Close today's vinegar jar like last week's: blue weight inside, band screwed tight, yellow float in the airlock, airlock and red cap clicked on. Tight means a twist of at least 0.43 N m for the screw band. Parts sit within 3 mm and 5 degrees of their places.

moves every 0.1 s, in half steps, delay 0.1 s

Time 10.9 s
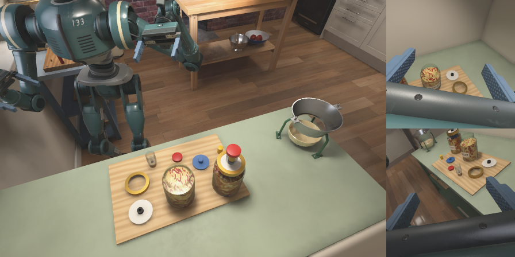C549 R360609385593533483479509403110e311657431 L472580388485526405403516520110e499631472

hold
B500501501
B501504503
B503508505
B505513507
B506517510
B507520513
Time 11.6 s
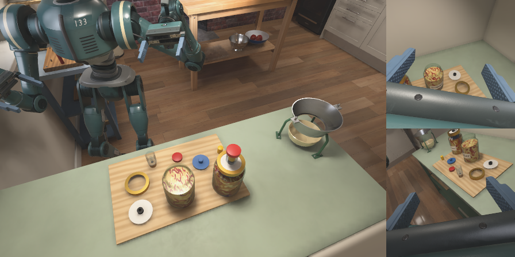C549 R366609383593533484480509402110e318657428 L478580389487526404403516518110e505631473

B508523515
B509526516
B510529518
B511532519
B512534521
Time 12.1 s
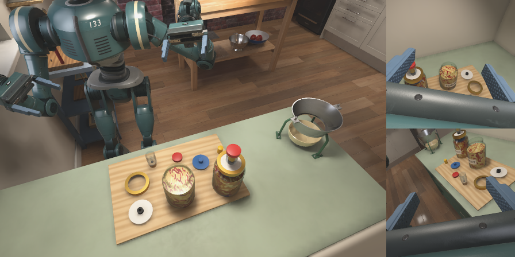C549 R387609378594533490487509401110e337657420 L498580391493526404402516512110e521631477

B512536522
B512537522
B513537523
B513537523
B513537523
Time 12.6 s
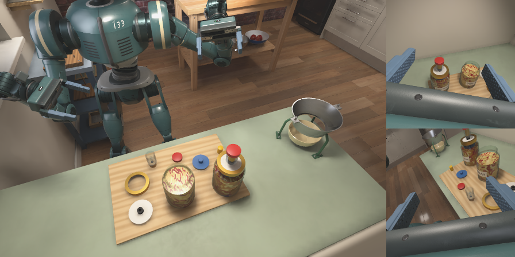C549 R417609374594533499495509401110e364657411 L527580396501526403401516503110e542631484

B512537523
B512535522
B511534521
B511532520
B510529518
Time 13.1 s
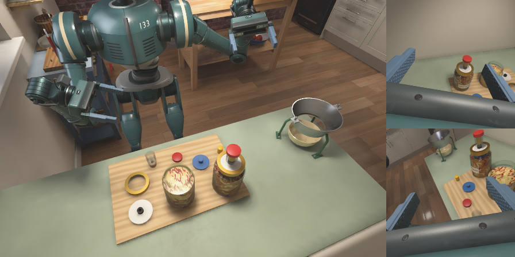C549 R447609372594533507504509400110e390657404 L554580404509526404401516495110e561631493

B509526516
B508524514
B507521513
B506517511
B505513508
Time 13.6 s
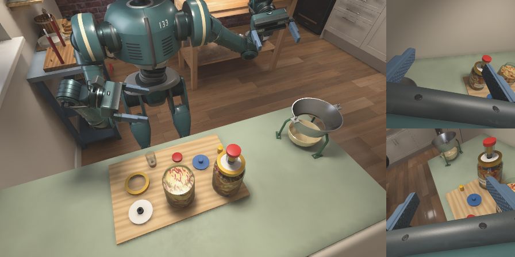C549 R467609372593533512510509401110e407657401 L572580410515526405402516489110e573631499

B503509505
B502504503
hold
hold
hold
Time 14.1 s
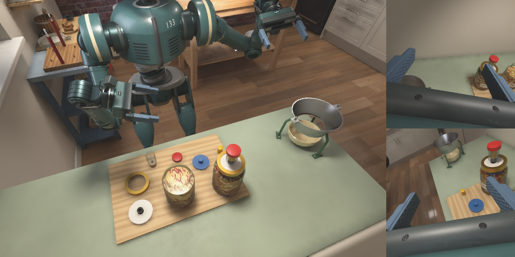C549 R472609372593533513511509401110e410657401 L576580412516526405402516488110e575631500

hold
hold
hold
L495512489504504501496
L489528476509510501489
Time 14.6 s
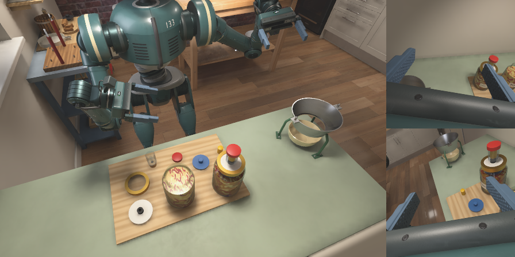C549 R471609372593533513511509401110e410657401 L576581411515527405402516489107e575631500

L481542463512512501500
L475552457512510501494
L469560453512510501500
L464566450511512502493
L461568450511512502500
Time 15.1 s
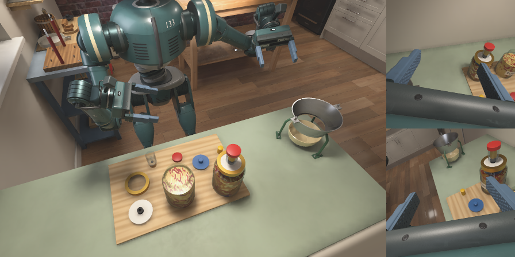C549 R471609372593533513511509401110e410657401 L568596398505538408401516501086e576629500

L456570451511512502493
L447572453509512501500
L442574457510510499493
L438576464512510501500
L433576467511512502493
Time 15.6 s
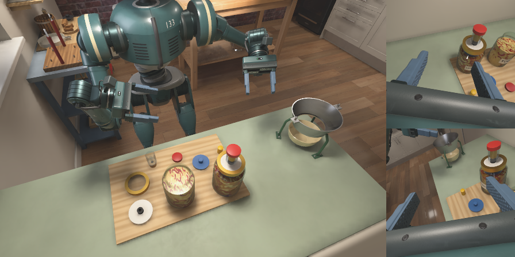C549 R472609372593533513511509401110e410657401 L554617386495547412402514513072e579627496

L428572474511512502500
L427572480511512502493
L425568486509512501500
L426564492509512501494
L428560496511512502500
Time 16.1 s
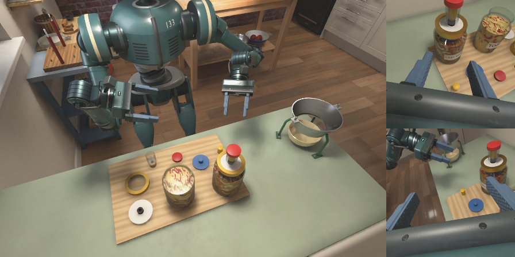C549 R472609372593533513511509401110e410657401 L533636380484555418404511526051e573638486

L433560496511512502496
L441564485511512502500
L448568473511512502500
L452568468511512502500
L453570469509512501500
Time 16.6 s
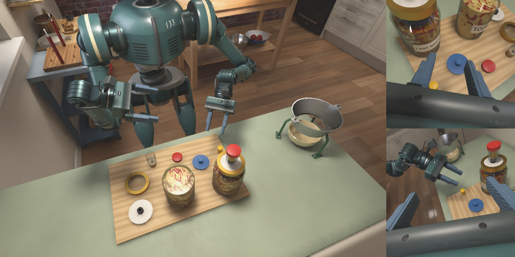C549 R472609372593533513511509401110e410657401 L517655375474563426408506538047e564648477

L459572471509512501500
L464570474511512502500
L476560479511512502500
L486544486508510503500
L493522493503506502500
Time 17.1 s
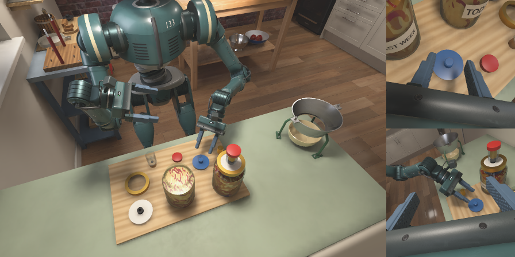C549 R472609372593533513511509401110e410657401 L508672368465568436412501548047e559652470

L498506499
hold
hold
L498512496500500500493
L496524492501500498486
L493532488
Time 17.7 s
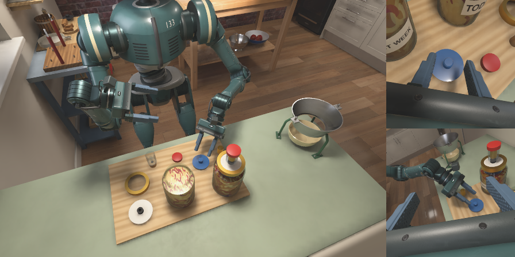C549 R472609372593533513511509401110e410657401 L507675367464568436413500549038e558652469

L492532487502502501500
L492528490
L496518492
L498510496
hold
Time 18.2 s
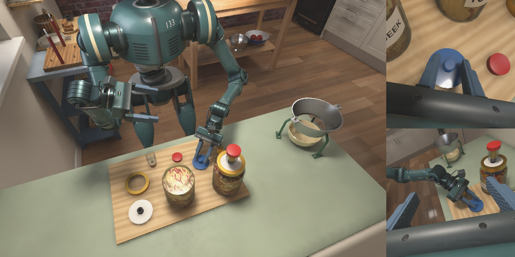C549 R472609372593533513511509401110e410657401 L506682365464569437413500550033e555654468

hold
hold
L500500500500500500479
hold
hold
hold
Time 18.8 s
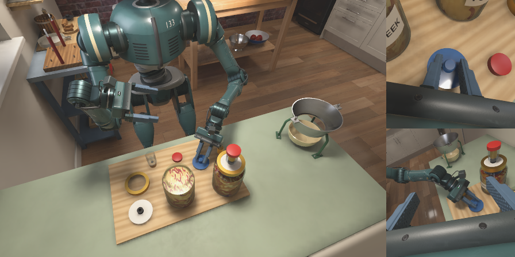C549 R472609372593533513511509401110e410657401 L506682365464569437413500550020e555654468

hold
hold
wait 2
L500476500
L498448499
L497422493
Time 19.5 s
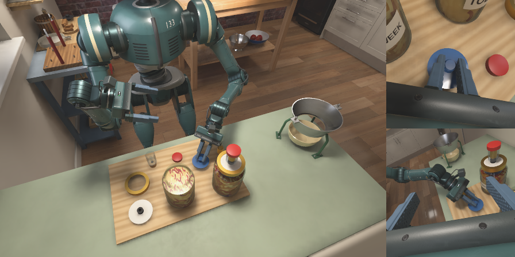C549 R472609372593533513511509401110e410657401 L505676365464569437413500550019e556653466

L493404488
L491396482
L487396477
L481396471
L477402463
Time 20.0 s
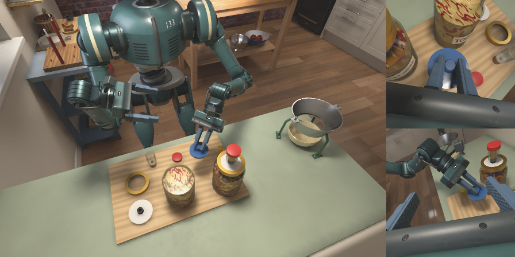C549 R472609372593533513511509401110e410657401 L502648359464569437413500550019e557647450

L469412448
L463430437
L458466426
L456500425
L463516440
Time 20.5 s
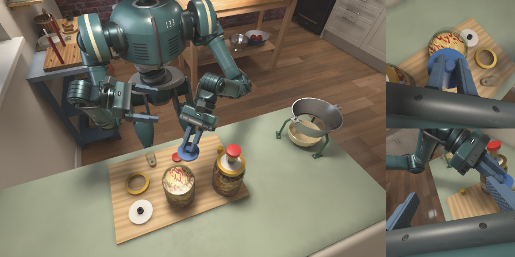C549 R472609372593533513511509401110e410657401 L492635341464569438413499550019e547637428

L474520459
L490514479
hold
hold
hold
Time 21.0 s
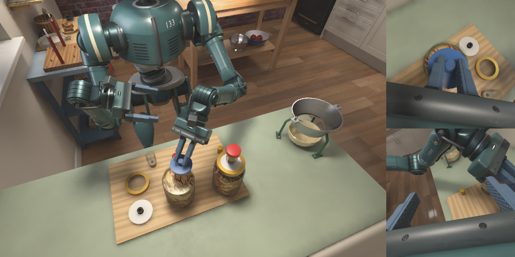C549 R472609372593533513511509401110e410657401 L489637336464569437413500550019e543637426

L494500494
L490502486
L489504481e479502491
L489508481e481502492
L492512487
L496512492
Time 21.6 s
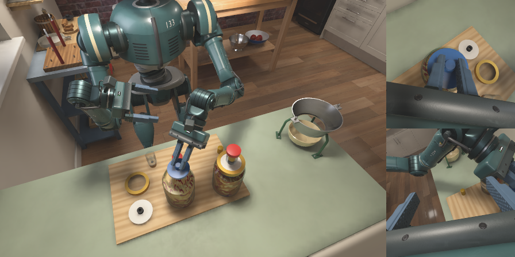C549 R471609372593533513511509401110e410657401 L486639331464569437413500550019e540636423

L498512496
L498514499
L500520500
L502524501
L502530501
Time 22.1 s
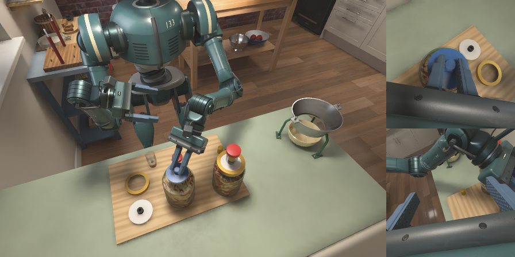C549 R471609372593533513511509401110e410657401 L486644331464569437413500550019e539638425

L500534500
L500528500
L500518500
L500510500
L500508500500498500510
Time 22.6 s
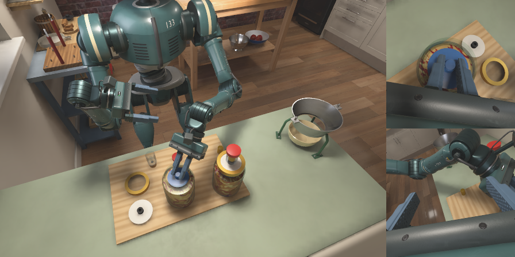C549 R472609372593533513511509401110e410657401 L486651331464569437413500550019e539641427

L500504500500498500507
hold
hold
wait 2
R491516484499506504495e473502501 L500480500
R483534467499514509485e447504503 L501456503497500501520
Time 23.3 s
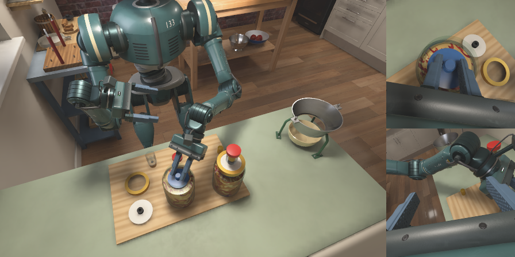C549 R471610372593533513510509401110e408657401 L486651331464569437413500549026e539640427

R474550452499516509500e448508513 L504438515489500505500
R468560440499516509487 L513436530482498509540
R465566434499516509500 L527466554478494512540
R463570432499516509489 L533504573474494514540
R463572432498516511500 L535526581471494514540
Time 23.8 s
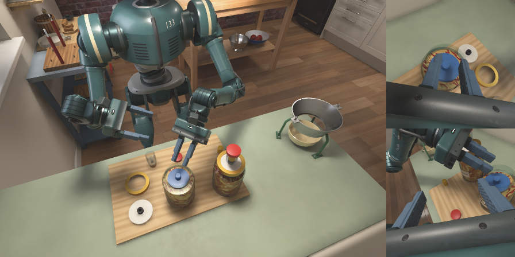C549 R463625356591541499495509401081e397659405 L490639340462556427412501547037e547647439

R463572432498518511488 L535532581471494514540
R464572431499518509500 L531534576471496514540
R464572431499518509488 L530532568471496514540
R468572433499518509500 L525524553473496516540
R469574434499516509494 L516516537474496514532e486514587
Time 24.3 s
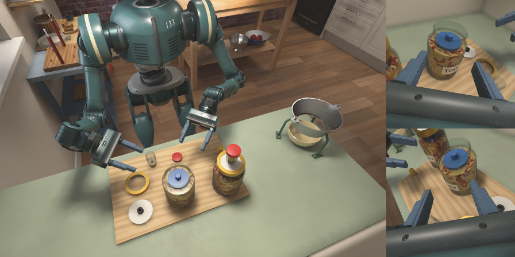C549 R453645337586549484478506403055e392660408 L499647361460528413409500542082e553656475

R471578435499518509500 L508508520483496508500e481512550
R475580436497518508500 Le490506515
R489582445497518508500 L501500498500500500500
R499578454499518509500
R508564469497518508500
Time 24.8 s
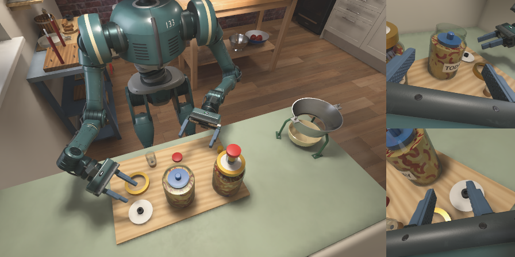C549 R448668320578555470462503408050e394660408 L500649364460517410408500540110e550658481

R512544482497516508500
R509522494499510504500
hold
R500500500
hold
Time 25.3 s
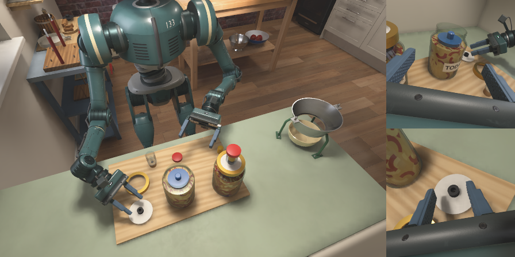C549 R450676316572558462453500412050e396661410 L500649364460517410408500540110e550658481

R503502499500500500487
R509512494
R517524489500500500487
R518526488
R516522491
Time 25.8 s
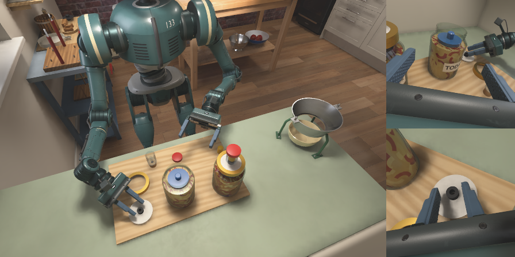C549 R453680314572558462453500412036e398661409 L501649364460517410408500540110e550658481

R509512494
hold
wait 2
R499500502500500500479
hold
R500500500
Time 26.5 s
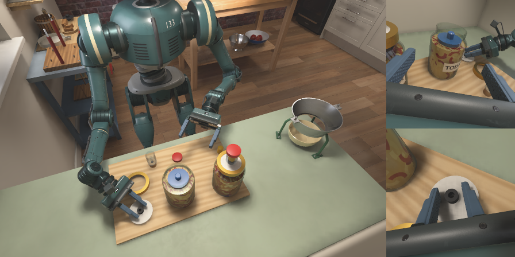C549 R454682314572558462453500412031e399661408 L500649364460517410408500540110e550658481

hold
hold
hold
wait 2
R500478500500498500500
R502454501500496500500
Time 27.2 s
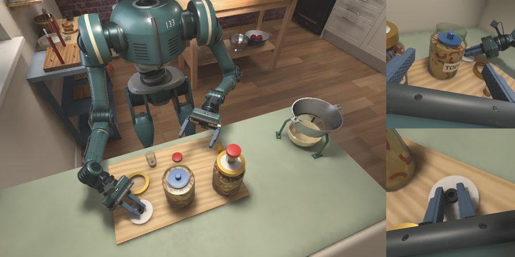C549 R454680314573558462454500411021e399661408 L500649364460517410408500540110e550658481

R505428503500490500500
R511412509500486500500
R516402513499484502500
R517402514502484501500
R522400517502482501500
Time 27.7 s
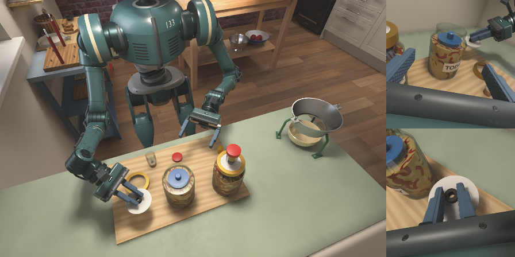C549 R457656317576558471465500406021e398656399 L500649364460517410408500540110e550658481

R529404522500482500500
R539412528500484500500
R551424536501484498500
R562462544501482498500
R567500547501482498500
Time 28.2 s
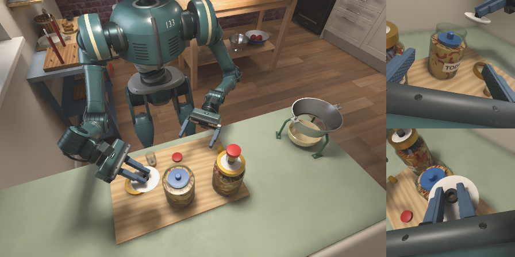C549 R469635326580559485481500402021e404650390 L500649364460517410408500540110e550658481

R554518538499484497500
R536522526498486499500
R517514514500490500500
hold
hold
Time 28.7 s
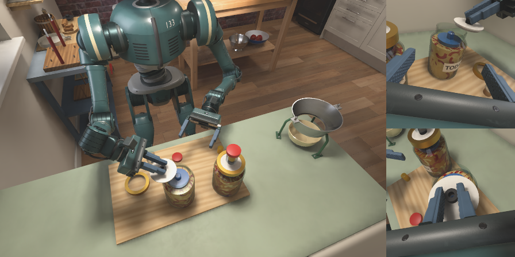C549 R478639332581558493492500400021e408651392 L500649364460517410408500540110e550658481

hold
hold
hold
R498500499
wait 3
R513500499
R526502498
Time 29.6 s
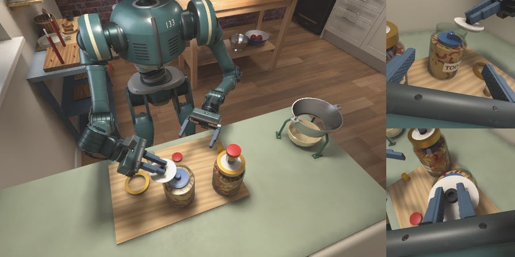C549 R478639332581558493492500400021e408651392 L500649364460517410408500540110e550658481

R534502496
R537502495
R535504497
R530506498
R520508499
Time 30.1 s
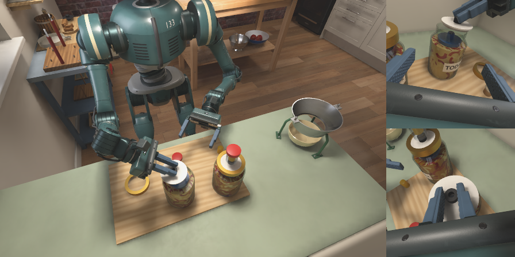C549 R488640331581558493492500400021e414650391 L500649364460517410408500540110e550658481

R510506499
R503510499
R500512500
R500510500
R500506500498500499519
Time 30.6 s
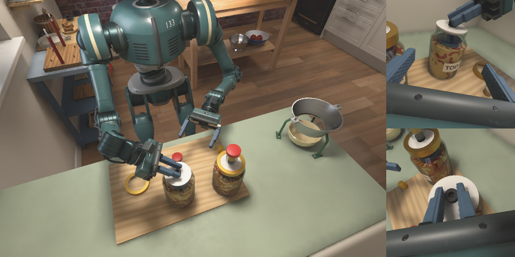C549 R489642331581558493492500400021e414650392 L500649364460517410408500540110e550658481

hold
hold
hold
hold
hold
R493488500
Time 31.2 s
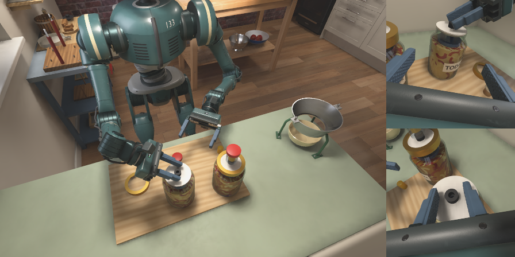C549 R489643331581558493492499400040e414651392 L500649364460517410408500540110e550658481

R484476502500500500505
R479472503492494504500
R477474502485486512507
R474480502479482517500
R471486505476480518506
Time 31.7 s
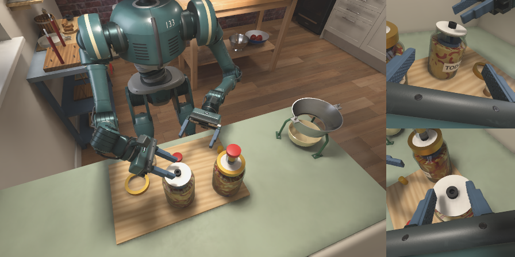C549 R484637331578562493498491400050e411647388 L500649364460517410408500540110e550658481

R466494508476476518500
R466502508476476518506
R466510508477476516500
R466514508479476517506
R467518510481474518500
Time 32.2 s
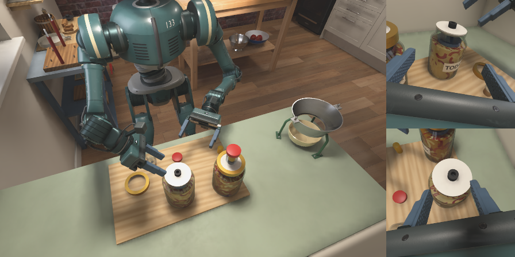C549 R475637333568573494523470407067e402645385 L500649364460517410408500540110e550658481

R470520509481472518506
R468522508481472518500
R470522509482474517506
R470524509483472515500e454484493
R470524509485472516506e449478490
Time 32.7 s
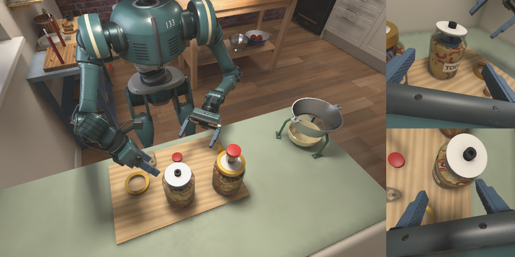C549 R466643336556582495551460424080e393642384 L500649364460517410408500540110e550658481

R471524507485472516500
R473526508486470517506
R473526508486470517500
R474524507486470517506
R474526507489470517500
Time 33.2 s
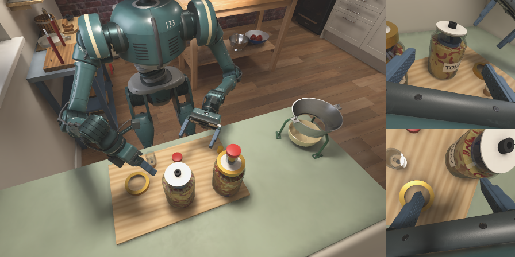C549 R458650338543590496576461448097e385639383 L501649364460517410408500540110e550658481

R476526508489468517506
R476528508489468517500
R476528508490468515506
R477530506492468516500
R478530507493468517500
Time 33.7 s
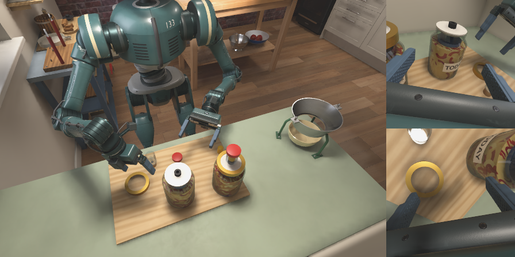C549 R451658340530595497593470479110e381637383 L500649364460517410408500540110e550658481

R479530506493468517500
R482530505494468516500
R485532504496466514500
R486532503497466515500
R489534502497468515500
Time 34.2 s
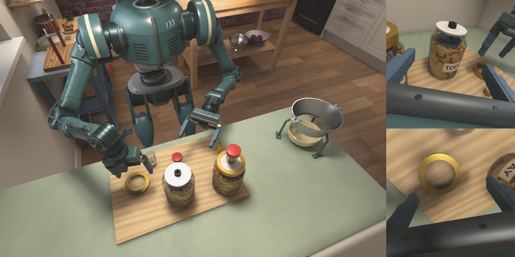C549 R446667341515599499598485511110e379636383 L500649364460517410408500540110e550658481

R493534503497466515500
R494534501499466516500
R496530499500470514500
R498518499502482508500
R500506500501494503500
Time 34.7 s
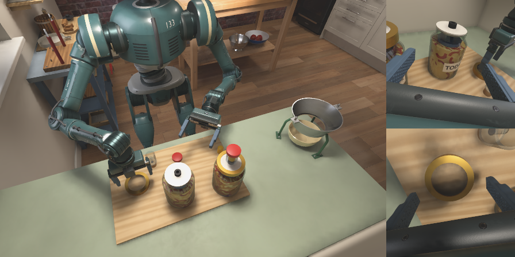C549 R445675341501600500592499540110e382635381 L500649364460517410408500540110e550658481

hold
hold
R499514502500500500500
R497528501500500500497
R497536501
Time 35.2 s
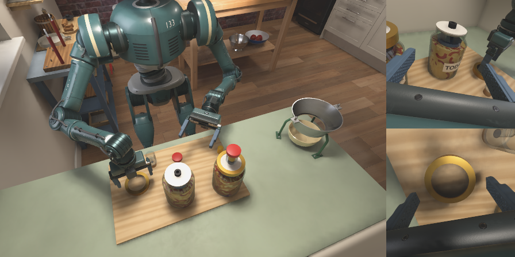C549 R444678341500600500591500541110e381636382 L500649364460517410408500540110e550658481

R499536502
R501530503
R500522500
R500512500
hold
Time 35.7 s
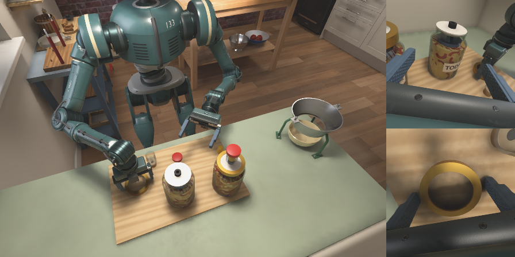C549 R444686342500600500591500541107e381638384 L500649364460517410408500540110e550658481

hold
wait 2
R498498499500500500478
hold
R500500500
hold
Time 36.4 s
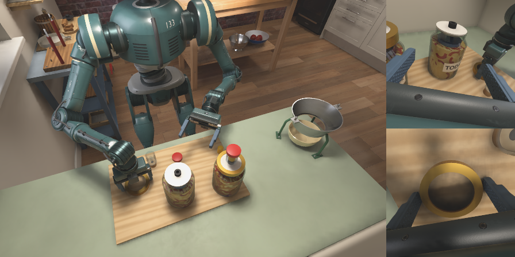C549 R444686342500600500591500541094e381638384 L500649364460517410408500540110e550658481

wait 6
R502502501
hold
hold
hold
R503478499500496500500 L494498484e483508486
R503454499500488500500 L489502466e467516471
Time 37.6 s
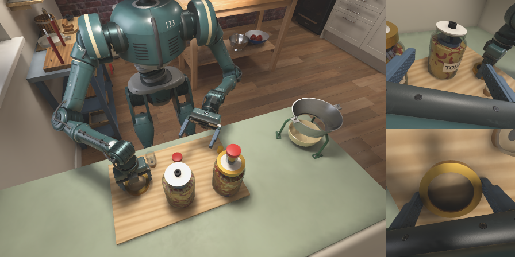C549 R444685342500600500591500542093e381638383 L500649364460517410408500540110e549659480

R504440498500478500500 L485530454
R508436498500468500500 L480558446
R513434494500464500500e507464471 L474558437
R516434494502464501500e504448464 L470542432
R518434495502464501500e504440464 L475524440
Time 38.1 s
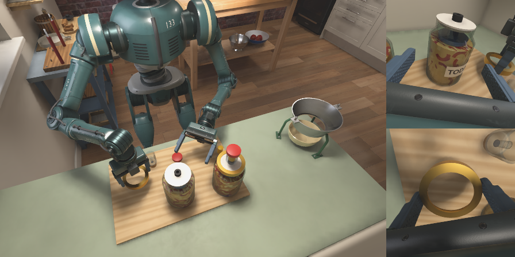C549 R447668341500600500577500564093e382628376 L495659349460517410409500540110e541661467

R519436496500464500500e506436466 L481512456
R522438496500464500500e509436468 L489506476
R526438493501464498500e515436469
R532440492501464498500e520436473
R534442492500464500500e525436476
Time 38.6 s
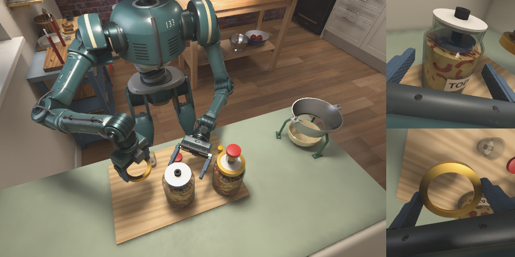C549 R453650340500600500550500587093e386611368 L491662341460517410409500540110e538661461

R537446491500464500500e533440479
R543450490500464500500e543454483
R548456489501464498500e548462486
R552462487501464498500e554460488
R559470484500464500500e558466493
